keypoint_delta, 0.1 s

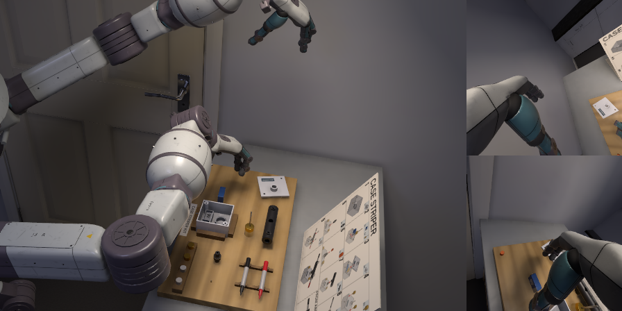R 34 1046 1211, 0 100 -1, 87 1 50, 101, tips 21 -4 153, 33 117 155, 9 117 154. L 166 680 1332, -21 93 30, -97 -15 -21, 119, tips 21 14 152, 30 -130 154, 6 -130 154. Base. Camera 1157, 4 63 78, 100 -6 0

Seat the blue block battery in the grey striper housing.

R501502497539501484462499521t500511500i500492500m500489500 L500500500t500500500 B500500500
